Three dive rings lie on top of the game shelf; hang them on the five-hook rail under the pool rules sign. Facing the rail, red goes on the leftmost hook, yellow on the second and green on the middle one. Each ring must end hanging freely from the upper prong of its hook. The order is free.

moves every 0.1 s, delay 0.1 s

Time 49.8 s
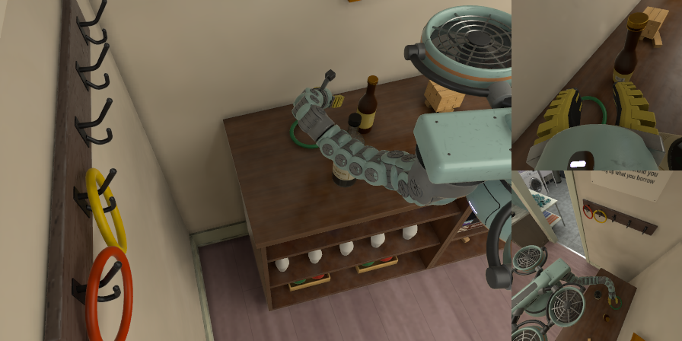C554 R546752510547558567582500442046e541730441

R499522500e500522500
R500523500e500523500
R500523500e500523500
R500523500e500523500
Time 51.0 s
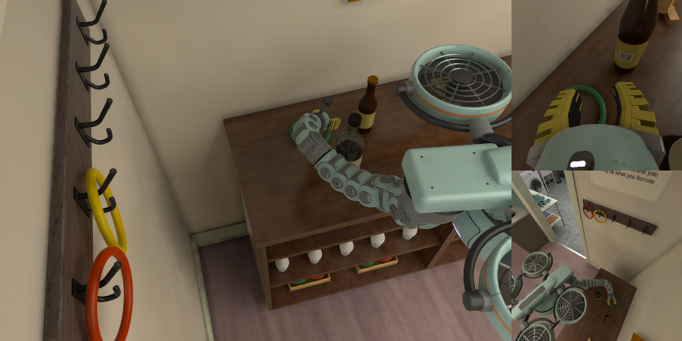C554 R546780511547558567582500442046e541758441

R500523500e500523500
R500522500e500523500
R500523500e500523500
R500523500e500523500
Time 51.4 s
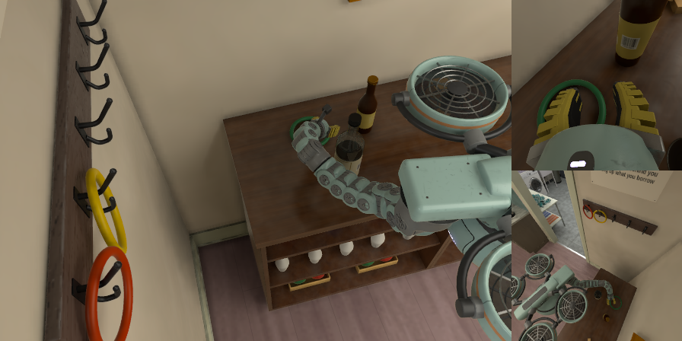C554 R546789511547558567582500442046e541767441

R500521500e500521500
R500516500e500519500
R500512500e499515500
R500507500e500509499
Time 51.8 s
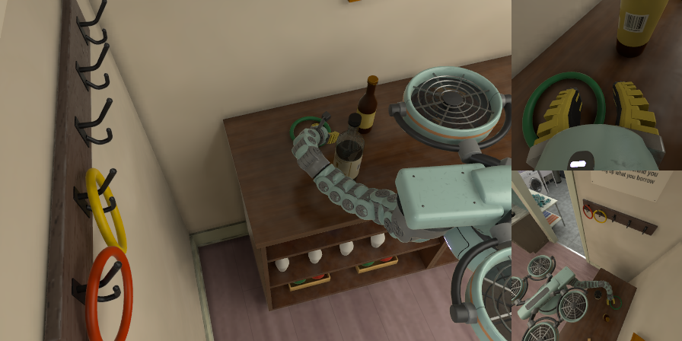C554 R546798510547558567582500442046e541776441

hold
hold
hold
hold
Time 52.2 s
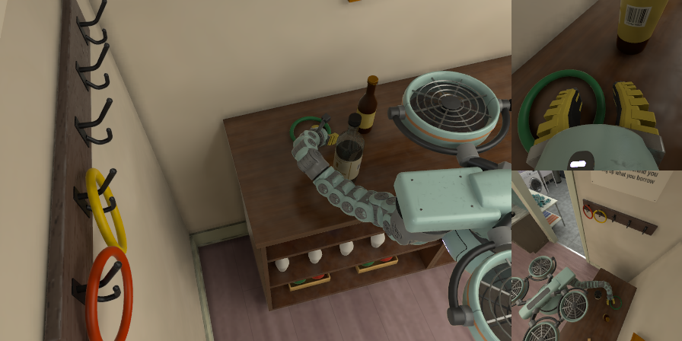C554 R546799510547558567582500442046e541778441

R500501500
R502503500500502500500
R503504500
R504505500
R503505499501501500487
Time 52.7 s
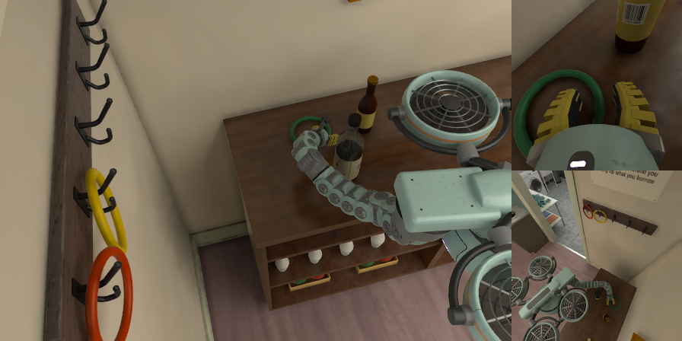C554 R546800510549558566581500441046e541778441

R503506499
R500506500500500500500
R500506500
R500506500
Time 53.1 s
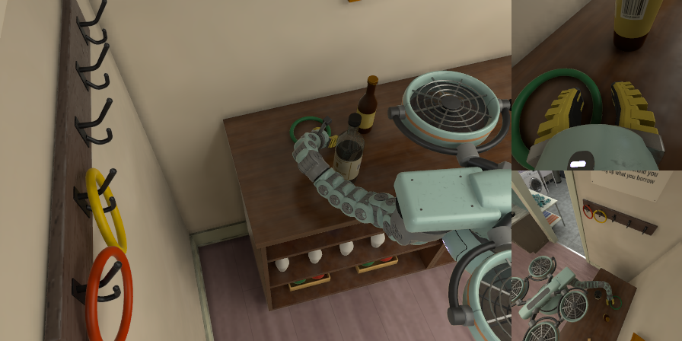C554 R547803510549557566580500440038e541780441

R501507500
R500507500
R500506500
R500506500
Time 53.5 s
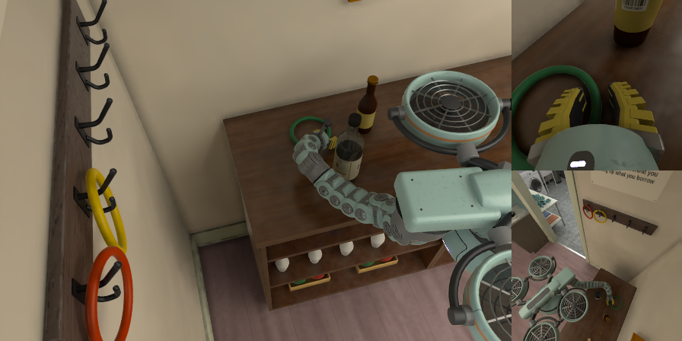C554 R547805510549557566580500440035e542781441

R500507500
R500500500
hold
hold
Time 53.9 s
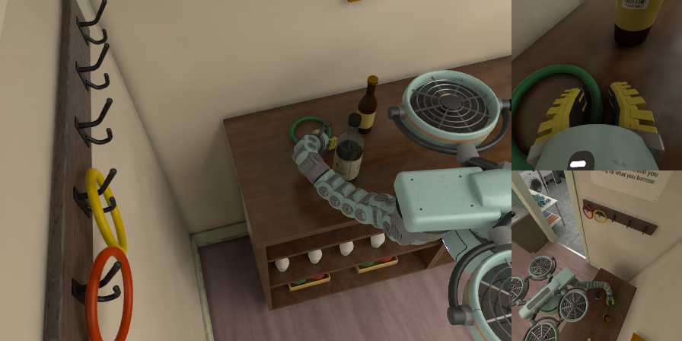C554 R547805510549557566580500440034e542782440

hold
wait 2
R501503500500500500490
R501506500500500500466
R501506499
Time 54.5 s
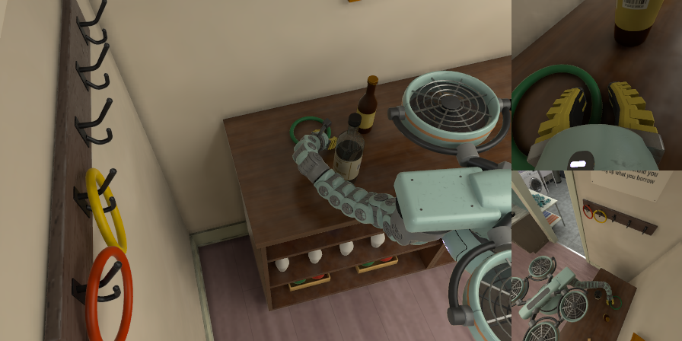C554 R547805510549557566580500440034e542781440

hold
hold
hold
hold
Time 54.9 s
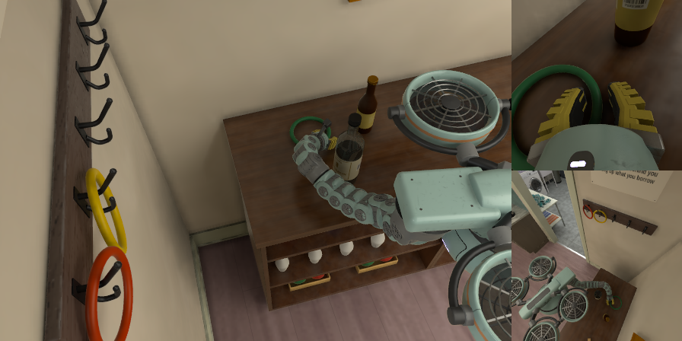C554 R547805511549557566580501440032e542782440

hold
hold
hold
R502502498498500499500
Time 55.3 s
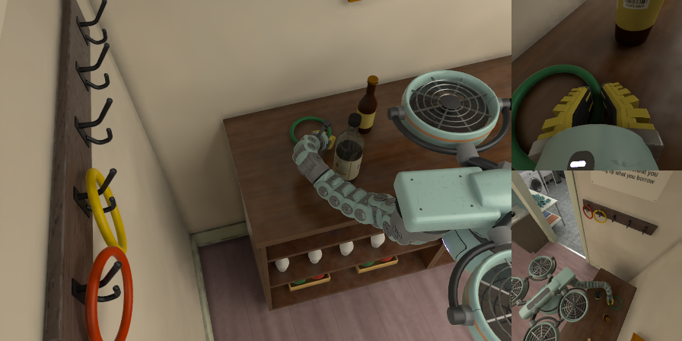C554 R547805511549557566580501440013e542782440

R503497497497500497500
R507487493493500492500
R510477489490500487500
R509472488488500484500
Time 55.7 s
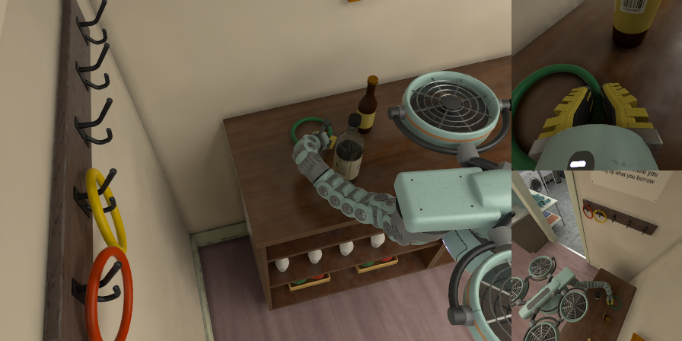C554 R548804509551557564580494440011e541780440

R509473488487501483500
R507473489488500482500
R506473490488500482500
R504476491487500483500
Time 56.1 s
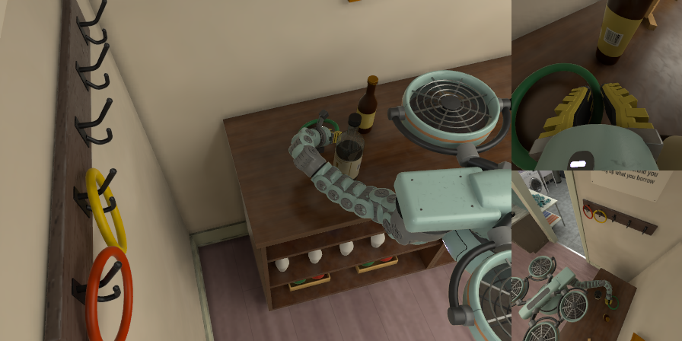C554 R551793504564554554576467444011e539773442

R504475493488501483500
R502478493487501483500
R501480494488500484500
R500487497493500490500
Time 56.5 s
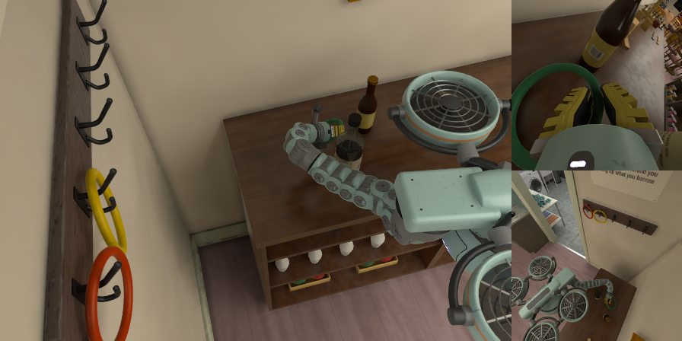C554 R553784501577546545564440452011e536763444

R500495498
hold
hold
hold
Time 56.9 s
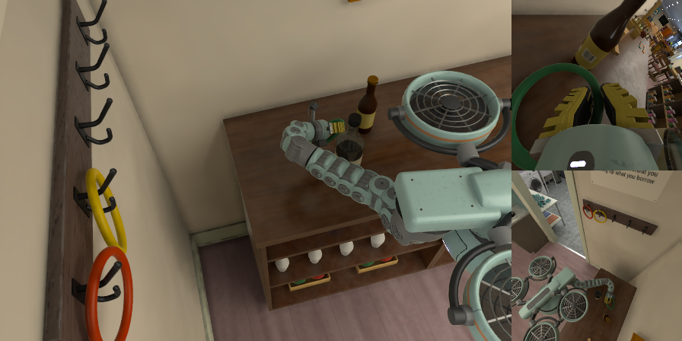C554 R553780500580542542558431457011e535759445

R500498500e501495502
R500494500e501490502
R500489501e501486500
R500485500e500484501
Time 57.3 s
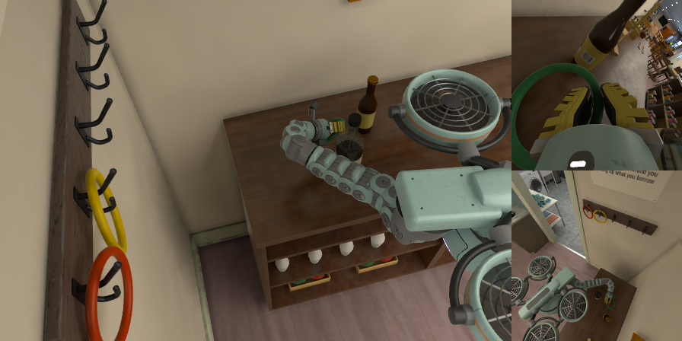C554 R553778500581541542558431456011e535757445

R500481500e500481500
R500475500e500477500
R500473500e500475500
R500472500e500474500
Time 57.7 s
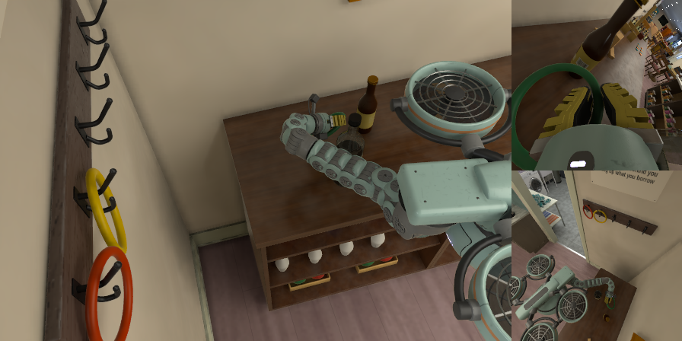C554 R553770500580542542558431456011e535749445

R500474500e500475501
R500477500e499477500
R500478500e500477500
R500476500e500476500
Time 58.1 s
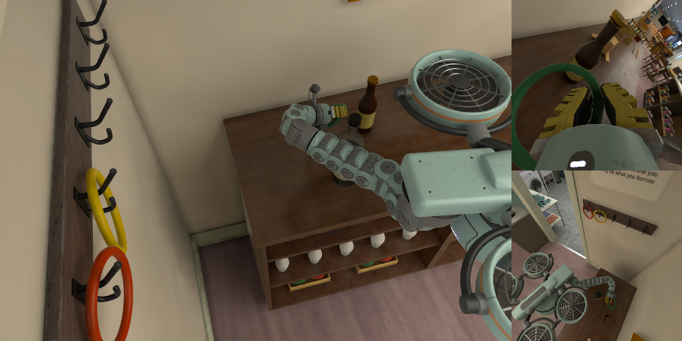C554 R553759500581542542558431456011e535739445

R500475500e500475500
R500475500e500475500
R500476500e500476500
R500476500e500476500
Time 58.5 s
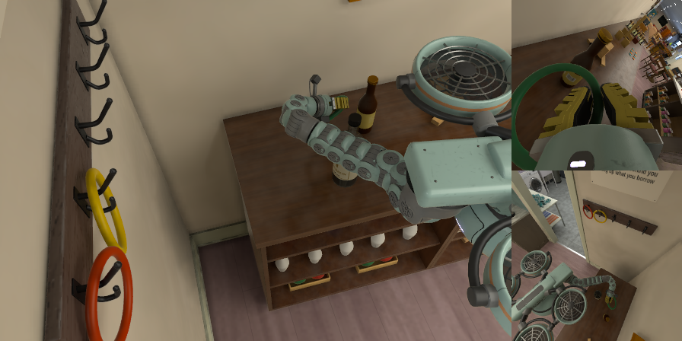C554 R553749500580542542558431457011e535729445

R500476500e500476500
R500476500e500476500
R500476500e500476500
R500476500e500476500
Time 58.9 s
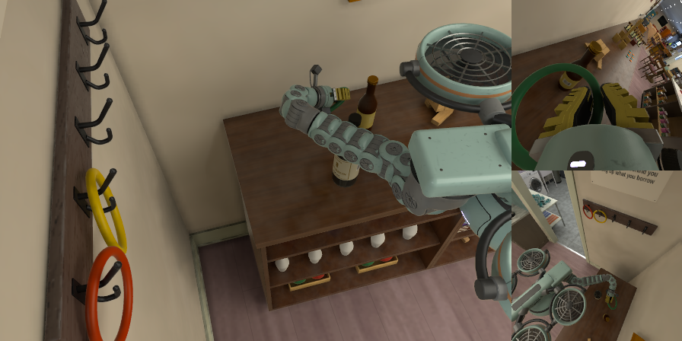C554 R553739500580542542558431456011e535719445

R500477500e499476500
R500476500e499476500
R500475500e500475500
R500475500e500475500
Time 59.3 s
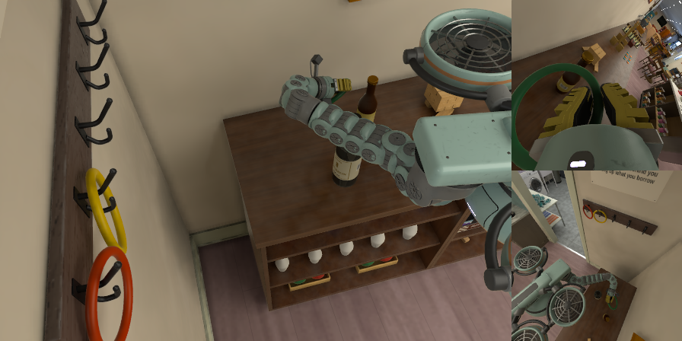C554 R553730500581542542558431456011e535709445

R500476500e500476500
R500477500e499476500
R500476500e499476500
R500477500e500476500
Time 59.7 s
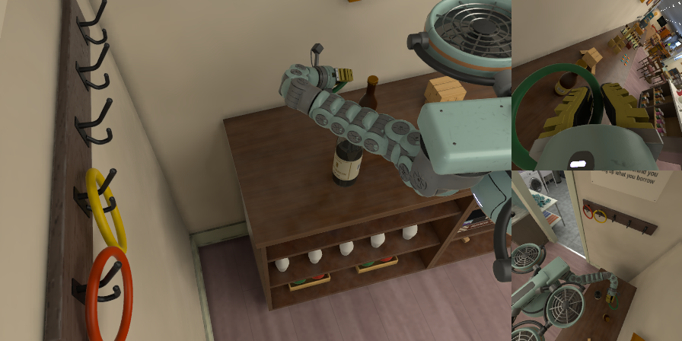C554 R553720500581542542558431456011e535699445

R500479500e500478500
R500484500e500482500
R500489500
R500495500e500495500
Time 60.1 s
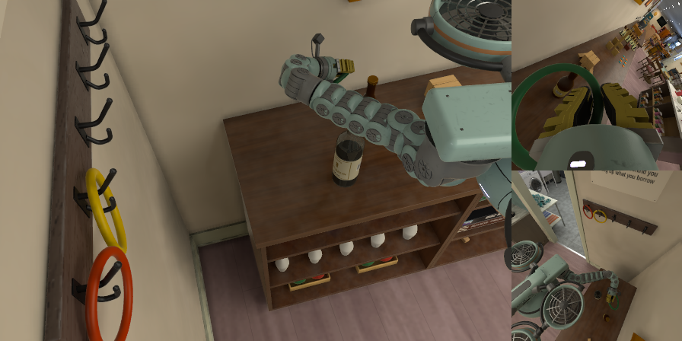C554 R553712500580542542558431456011e535690445

hold
hold
hold
hold
R498499503502499500500
